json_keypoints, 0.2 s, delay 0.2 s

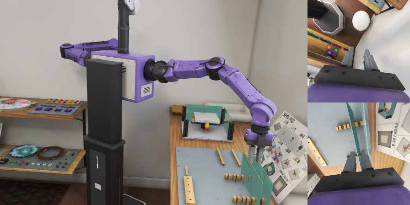R -97 -791 158, 0 0 -100, 48 -88 0, 20. L 393 351 293, 0 0 -100, 71 71 0, 33. Base. Camera -1137 -930 666, 82 49 -29, 53 -85 5
{"right": {"points": [-97.6, -791.0, 277.6, -107.1, -773.3, 157.6, -87.8, -808.5, 157.6]}, "left": {"points": [392.6, 350.3, 412.8, 411.6, 369.5, 292.9, 373.8, 331.8, 292.7]}, "base": [0.0, 0.0, 0.000]}

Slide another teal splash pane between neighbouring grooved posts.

{"right": {"points": [-98.5, -789.8, 251.9, -108.8, -770.8, 131.9, -88.0, -808.6, 131.9]}, "left": {"points": [392.5, 350.3, 412.8, 411.5, 369.5, 292.9, 373.8, 331.8, 292.7]}}
